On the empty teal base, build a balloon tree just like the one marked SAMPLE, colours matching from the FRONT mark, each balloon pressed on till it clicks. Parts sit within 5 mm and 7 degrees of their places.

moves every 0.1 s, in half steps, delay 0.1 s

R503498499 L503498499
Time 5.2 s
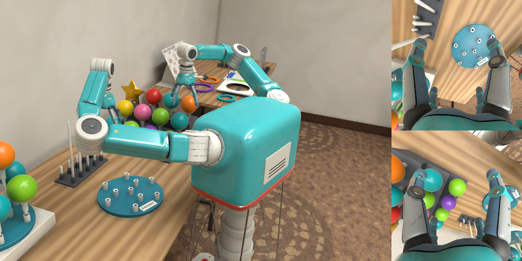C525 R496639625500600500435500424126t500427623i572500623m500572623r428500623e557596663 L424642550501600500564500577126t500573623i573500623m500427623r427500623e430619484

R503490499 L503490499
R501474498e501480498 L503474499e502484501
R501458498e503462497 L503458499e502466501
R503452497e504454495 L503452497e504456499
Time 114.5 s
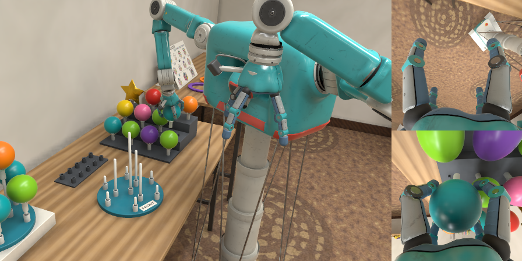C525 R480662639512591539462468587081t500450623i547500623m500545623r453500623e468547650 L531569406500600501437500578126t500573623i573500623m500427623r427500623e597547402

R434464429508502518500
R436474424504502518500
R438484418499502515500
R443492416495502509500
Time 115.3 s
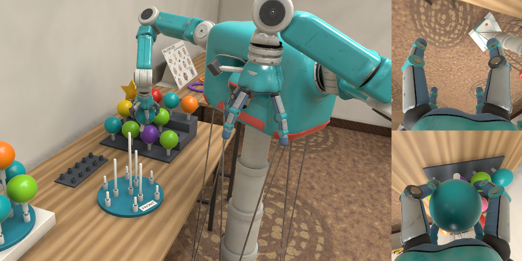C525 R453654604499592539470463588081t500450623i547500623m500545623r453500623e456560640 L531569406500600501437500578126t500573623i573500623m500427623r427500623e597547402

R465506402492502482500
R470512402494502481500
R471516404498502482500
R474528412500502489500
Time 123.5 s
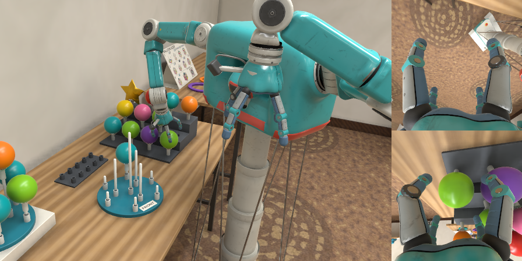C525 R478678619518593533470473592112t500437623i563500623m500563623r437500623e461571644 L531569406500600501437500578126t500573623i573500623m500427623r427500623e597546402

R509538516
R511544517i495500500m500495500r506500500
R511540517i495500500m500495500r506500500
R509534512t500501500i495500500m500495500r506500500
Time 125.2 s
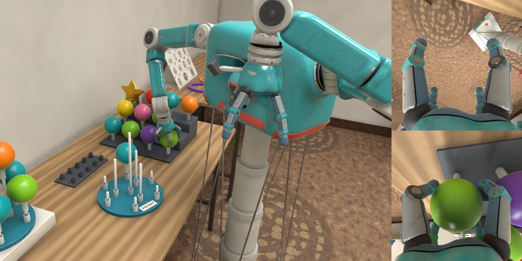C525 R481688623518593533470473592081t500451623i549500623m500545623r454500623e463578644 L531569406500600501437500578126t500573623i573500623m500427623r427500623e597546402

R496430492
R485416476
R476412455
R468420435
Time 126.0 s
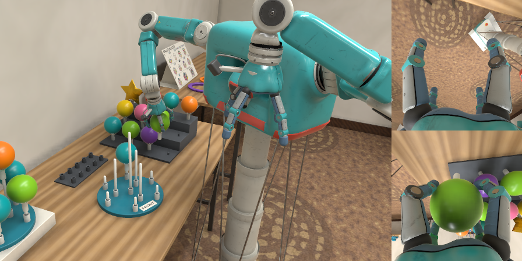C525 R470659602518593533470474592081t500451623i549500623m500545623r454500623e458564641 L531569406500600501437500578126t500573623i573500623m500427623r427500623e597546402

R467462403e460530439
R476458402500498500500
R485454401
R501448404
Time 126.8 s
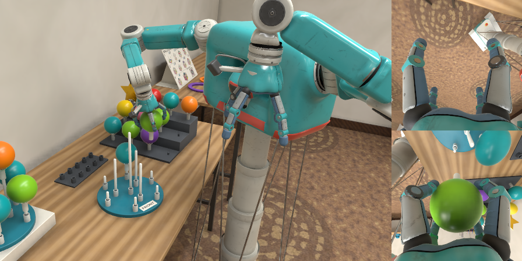C525 R467639559518593533468474591081t500451623i549500623m500545623r454500623e443574613 L531569406500600501437500578126t500573623i573500623m500427623r427500623e597546402

R513468400500498500500
R494490398
R477512398
R468534406
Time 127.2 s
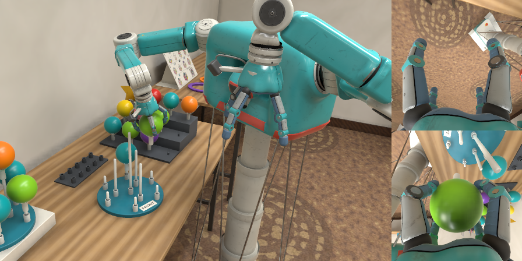C525 R467635534518592534467473591081t500451623i549500623m500545623r454500623e440579586 L531569406500600501437500578126t500573623i573500623m500427623r427500623e597546402

R465550415
R466568428
R472584443
R479594463
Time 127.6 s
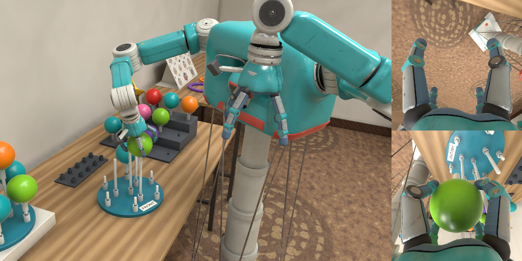C525 R460647519518592534467473591081t500451623i549500623m500545623r454500623e442583573 L531569406500600501437500578126t500573623i573500623m500427623r427500623e597546402

R485594477
R493578491
R499556497
R500528500
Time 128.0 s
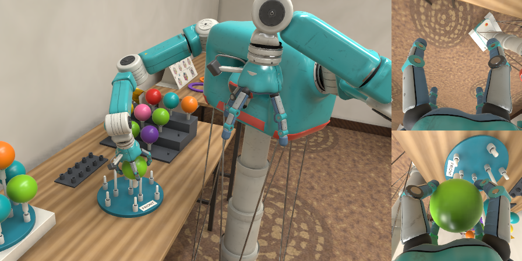C525 R457667514518592534467473591081t500451623i549500623m500545623r454500623e449594565 L531569406500600501437500578126t500573623i573500623m500427623r427500623e597546402

hold
R501498503
hold
hold
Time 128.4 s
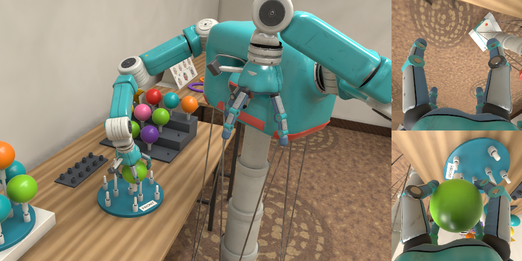C525 R457668514518593533467474591081t500451623i549500623m500545623r454500623e449594565 L531569406500600501437500578126t500573623i573500623m500427623r427500623e597546402

hold
hold
R503496503
hold
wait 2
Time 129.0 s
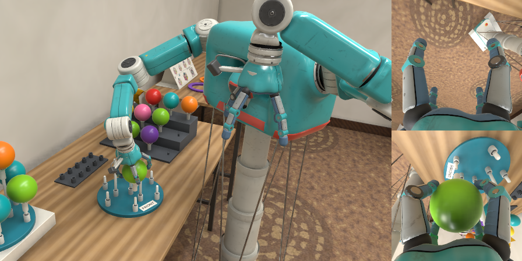C525 R457668515518593533467474591081t500451623i549500623m500545623r454500623e449594565 L531569406500600501437500578126t500573623i573500623m500427623r427500623e597546402

R503516499497500501500
R504532499497500503500
R506530500497500501500
R502522501
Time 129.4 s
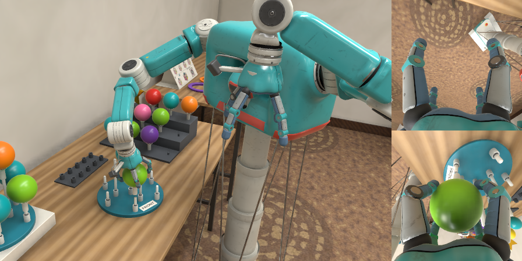C525 R458673515517593532467474591081t500451623i549500623m500545623r454500623e450596565 L531569406500600501437500578126t500573623i573500623m500427623r427500623e597547402

R500520500
R502518501
R502516501
R502516501
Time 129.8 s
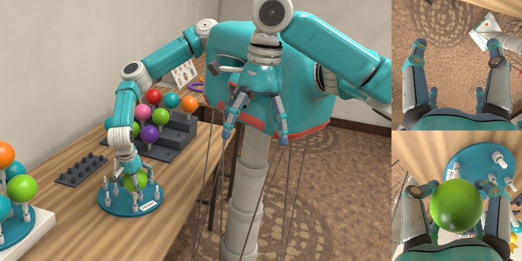C525 R458678514517593532467475591081t500451623i549500623m500545623r454500623e452599563 L531569406500600501437500578126t500573623i573500623m500427623r427500623e597546402

R501512503
R501508503
R502504501
hold
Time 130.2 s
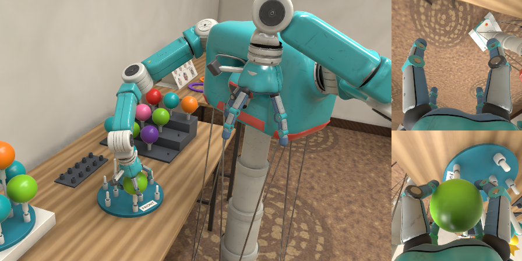C525 R458680514517593532467475591081t500451623i549500623m500545623r454500623e453600563 L531569406500600501437500578126t500573623i573500623m500427623r427500623e597546402

R500492500
R499486502
R501482503
R502482501
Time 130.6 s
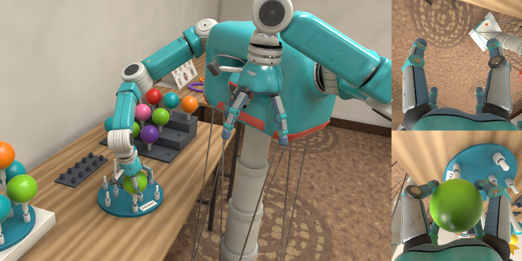C525 R457679515517593532467475591081t500451623i549500623m500545623r454500623e453599563 L531569406500600501437500578126t500573623i573500623m500427623r427500623e597547402

hold
R502494501
hold
hold
R502504501
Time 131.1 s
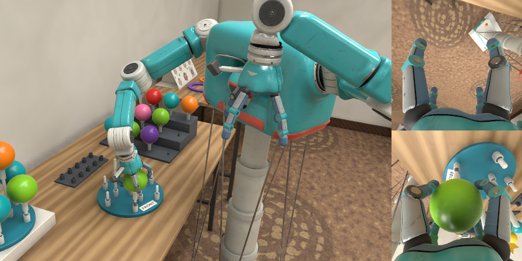C525 R458677514517593532467475591081t500451623i549500623m500545623r454500623e452598564 L531569406500600501437500578126t500573623i573500623m500427623r427500623e597546402

R502512501
R501514503
R501508503
R502502501
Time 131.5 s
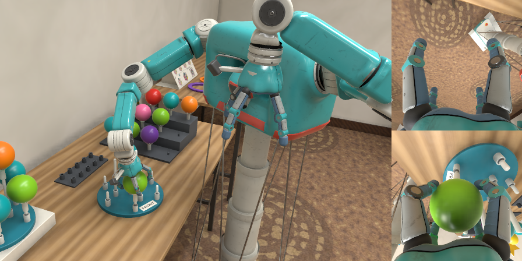C525 R458680515517593532468475591081t500451623i549500623m500545623r454500623e453599563 L531569406500600501437500578126t500573623i573500623m500427623r427500623e597546402

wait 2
Rt500510499i483500498m501484498r517500498
R502496501t500504500i494500500m500494500r506500500
Rt500499500i501500500m500501500r499500500
R500496500t500498500i502500500m500502500r498500500
R500494500t500497500i503500500m500503500r497500500
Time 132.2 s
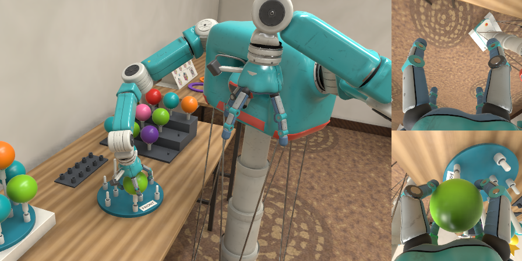C525 R458680514517593532467475591083t500450623i550500623m500546623r453500623e453600563 L531569406500600501437500578126t500573623i573500623m500427623r427500623e597547402

R500490500t500496500i504500500m500504500r496500500
R499482497t500489500i511500500m500514500r487500500
R496472492i511500500m500514500r486500500
R495464490i508500500r489500500
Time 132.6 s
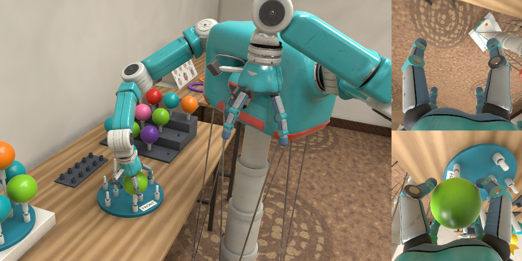C525 R457678514517593532467475591094t500444623i555500623m500551623r448500623e452599563 L531569406500600501437500578126t500573623i573500623m500427623r427500623e597547402

R491458488
R480446491
R465436496
R441440515
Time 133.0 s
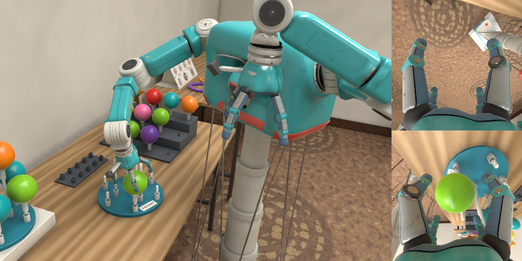C525 R455669511517593532467475591111t500437623i562500623m500562623r438500623e450594562 L531569406500600501437500578126t500573623i573500623m500427623r427500623e597547402

R423450536
R413462552
R414474560500502500500
R421482571
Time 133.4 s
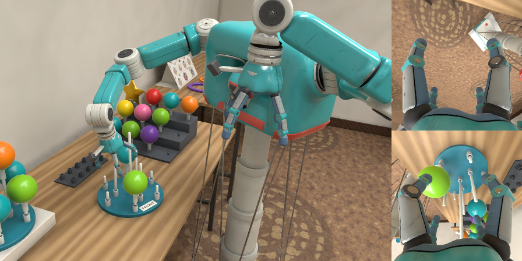C525 R439658518517593532468475591112t500437623i562500623m500562623r438500623e445586568 L531569406500600501437500578126t500573623i573500623m500427623r427500623e597546402

R428488580
R438492588
R453494596
R470498602502502501500
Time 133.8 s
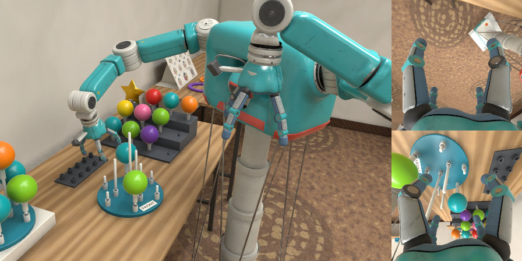C525 R421656538517593532468475591112t500437623i562500623m500562623r438500623e440581585 L531569406500600501437500578126t500573623i573500623m500427623r427500623e597547402

R485502605
R497504607
R505508608
R514512607
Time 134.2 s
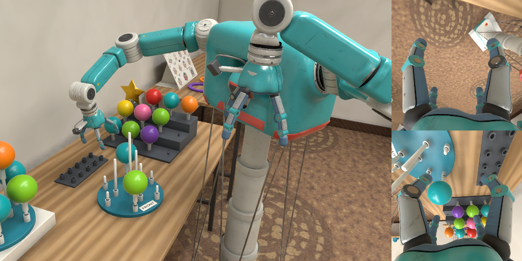C525 R418657558517593532469474591112t500437623i562500623m500562623r438500623e440579600 L531569406500600501437500578126t500573623i573500623m500427623r427500623e597547402

R520514605501502498500
R520514605
R520516605
R520520605
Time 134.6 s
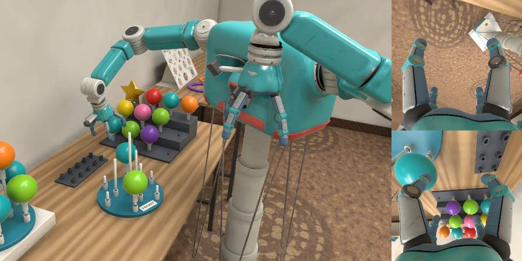C525 R422660581518593532470474592112t500437623i562500623m500562623r438500623e445575618 L531569406500600501437500578126t500573623i573500623m500427623r427500623e597547402

R520522605500502500500
R517524606
R515526605
R514528603
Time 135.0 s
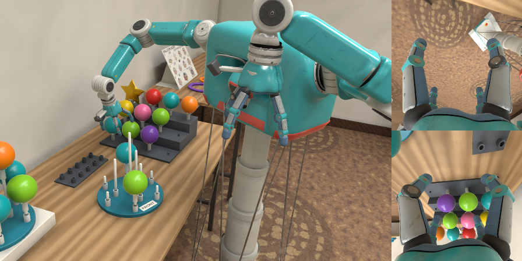C525 R426665604518593532470474592112t500437623i562500623m500562623r438500623e451570632 L531569406500600501437500578126t500573623i573500623m500427623r427500623e597546402

R514528603502502501500
R513530600
R511532593
R510530572
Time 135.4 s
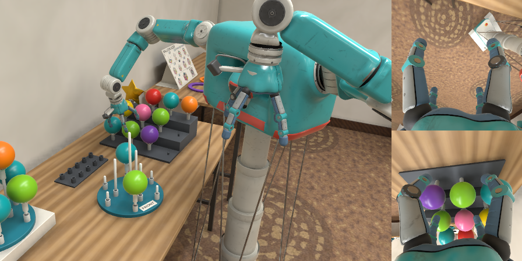C525 R429672627518593533471473592112t500437623i562500623m500562623r437500623e456568639 L531569406500600501437500578126t500573623i573500623m500427623r427500623e597547402

R508526548
R506516524
hold
hold
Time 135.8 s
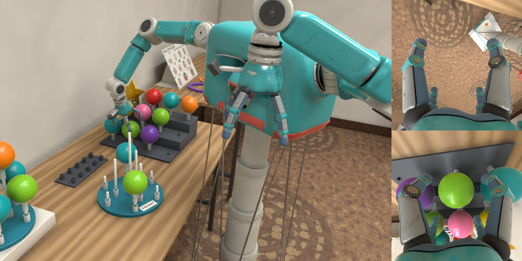C525 R430678638518593533471473592112t500437623i562500623m500562623r437500623e458570641 L531569406500600501437500578126t500573623i573500623m500427623r427500623e597547402

hold
R500498500
R500502500t500505500i496500500m500496500r504500500
R506516506t500506500i495500500m500495500
R510532514r505500500
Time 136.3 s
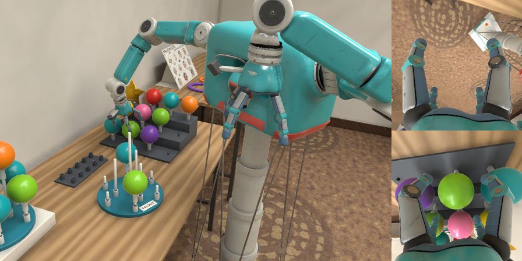C525 R430679638518593533471473592108t500439623i561500623m500561623r439500623e458570641 L531569406500600501437500578126t500573623i573500623m500427623r427500623e597546402

R510540519t500503500i495500500m500495500r505500500
R510540519i495500500m500495500r505500500
R510534514t500501500i495500500m500495500r505500500
R507524509t500502500i495500500m500495500r505500500
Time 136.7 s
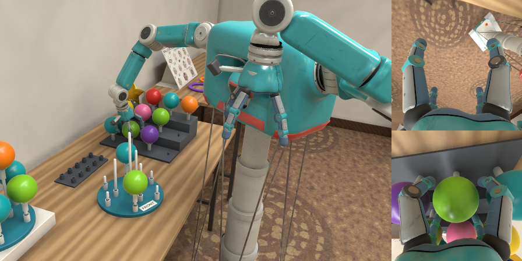C525 R432688642518593533471473592098t500443623i555500623m500555623r445500623e458576640 L531569406500600501437500578126t500573623i573500623m500427623r427500623e597547402

R504512506t500503500i495500500m500495500r505500500
Rt500504500i495500500m500495500r505500500
Rt500504500i495500500m500495500r505500500
Rt500504500i495500500m500495500r505500500
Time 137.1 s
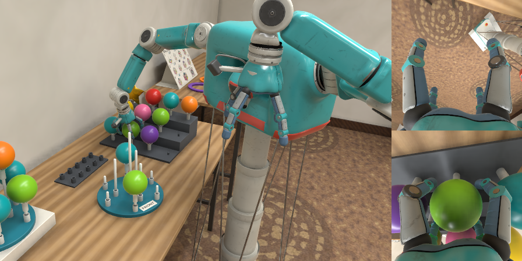C525 R433690643518593533471473592089t500447623i550500623m500550623r450500623e459579640 L531569406500600501437500578126t500573623i573500623m500427623r427500623e597546402

Rt500504500i499500500m500495500r501500500
Rt500504500m500495500
Rt500503500i494500500m500495500r506500500
Rt500508500i485500499m500486499r515500499
R502494501t500514500i477500497m500478497r523500497
R500484500t500515499i477500496m500478496r523500496
R501470498
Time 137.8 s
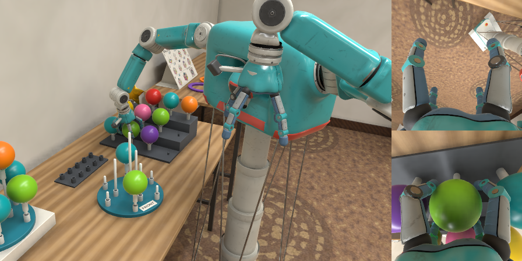C525 R433690643518593533471473592082t500450623i547500623m500545623r452500623e459579640 L531569406500600501437500578126t500573623i573500623m500427623r427500623e597547402

R499460485498500499500
R494456468
R488458438r522500497
R483462411
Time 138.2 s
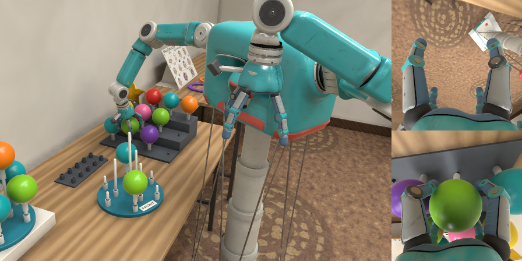C525 R432683639518593532471474592081t500450623i547500623m500545623r453500623e458573641 L531569406500600501437500578126t500573623i573500623m500427623r427500623e597546402

R479466399
R478468396
R475470398500498500500
R471472398
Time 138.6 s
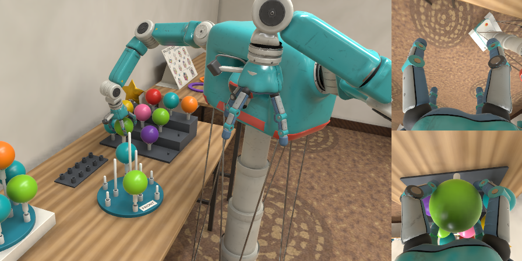C525 R428675618518593532471474592081t500450623i547500623m500545623r453500623e454573635 L531569406500600501437500578126t500573623i573500623m500427623r427500623e597546402

R466474399500498500500
R464476400
R466476399500498500500
R471478398500496500500
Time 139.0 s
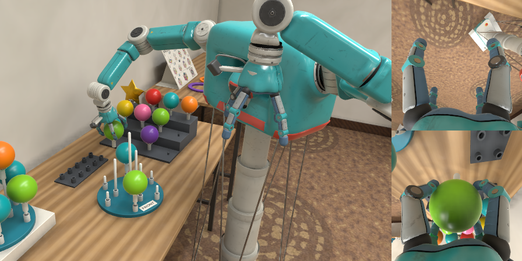C525 R420670596518593532470474592081t500450623i547500623m500545623r453500623e448578624 L531569406500600501437500578126t500573623i573500623m500427623r427500623e597546402

R478480396
R489482394500498500500
R505484393
R518486396
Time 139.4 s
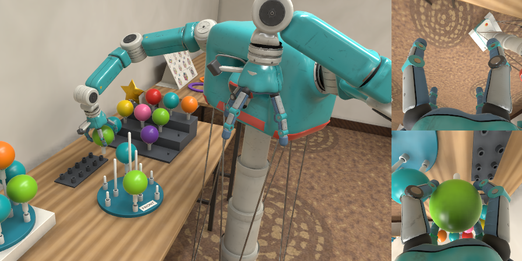C525 R415666572518593533468474591081t500450623i547500623m500545623r453500623e443582607 L531569406500600501437500578126t500573623i573500623m500427623r427500623e597546402

R527490401
R533496410
R527510437
R517518466
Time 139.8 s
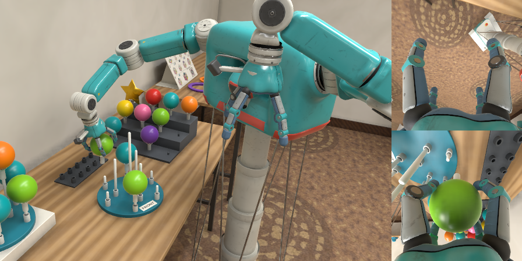C525 R421665550518593533468474591081t500450623i547500623m500545623r453500623e442585591 L531569406500600501437500578126t500573623i573500623m500427623r427500623e597546402

R509514486
hold
R501498503500498500500
hold
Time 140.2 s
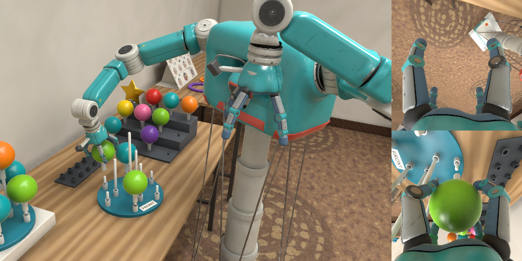C525 R423668545518593533468474591081t500450623i547500623m500545623r453500623e442588587 L531569406500600501437500578126t500573623i573500623m500427623r427500623e597546402

hold
R501516503
R503532503498500499500
R503532503
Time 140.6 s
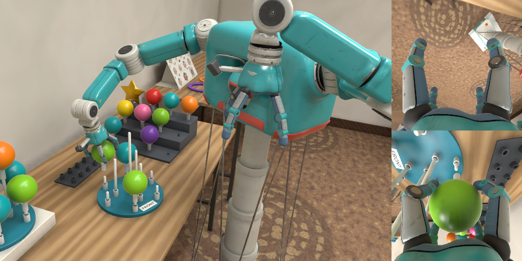C525 R422669546517593533467474591081t500450623i547500623m500545623r453500623e443589586 L531569406500600501437500578126t500573623i573500623m500427623r427500623e597546402

R502524501
R502520501
R502518501
R502518501
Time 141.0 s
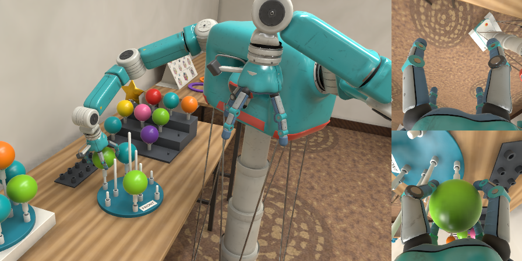C525 R423676546518593533467474591081t500450623i547500623m500545623r453500623e444592584 L531569406500600501437500578126t500573623i573500623m500427623r427500623e597547402

R501516503
R501512503
R500508500i478499497r522499497
R500504500i478499497r522499497
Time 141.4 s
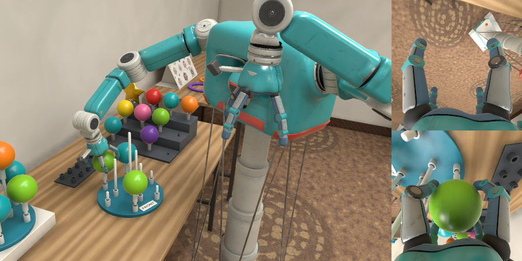C525 R423680546518593533467474591081t500451623i547500623m500545623r453500623e446595583 L531569406500600501437500578126t500573623i573500623m500427623r427500623e597546402

Ri478499497r522499497
R501494503i478499497r522499497
R501486503i478499497r522499497
R502482501i478499497r522499497
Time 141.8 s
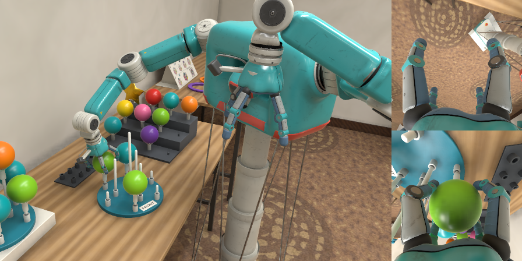C525 R423680546518593533467475591081t500451623i547500623m500545623r453500623e445594583 L531569406500600501437500578126t500573623i573500623m500427623r427500623e597547402

R502482501i478499497r522499497
R502488501i478499497r522499497
Ri478499497r522499497
Ri478499497r522499497
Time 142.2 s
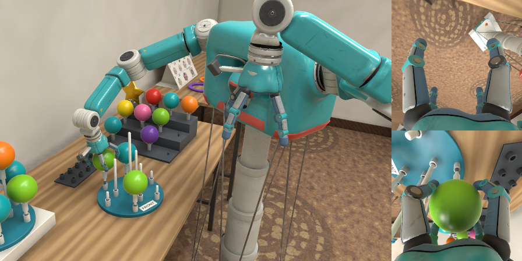C525 R423677546518593532467475591081t500451623i547500623m500545623r453500623e445593584 L531569406500600501437500578126t500573623i573500623m500427623r427500623e597546402

Ri478499497r522499497
Ri478498497r522498497
R501504503i478498497r522498497
R501512503i478498497r522498497
R502512501i478498497r522498497
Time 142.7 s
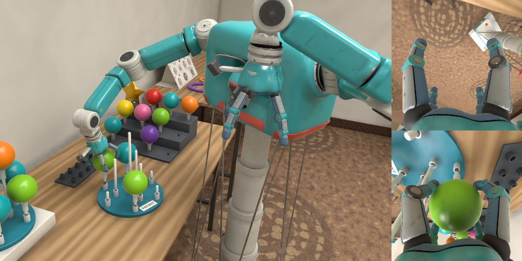C525 R423678546518593533467475591081t500451623i547500623m500545623r453500623e445593584 L531569406500600501437500578126t500573623i573500623m500427623r427500623e597546402

R502508501i478498497r522498497
R502504501i478498497r522498497
Ri478498497r522498497
Ri478498497r522498497
